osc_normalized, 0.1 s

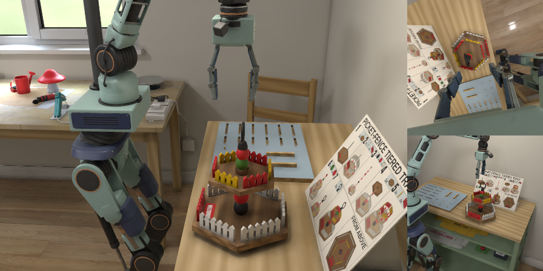R 426 -349 375, 1 -1 -100, -100 7 -1, 80. Base. Camera 446 -1336 701, -9 91 -41, 100 9 -2

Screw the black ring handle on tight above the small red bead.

[-0.013, 0.009, 0.013, 0.000, 0.000, 0.000, -0.15, 0.000, 0.000, 0.000]
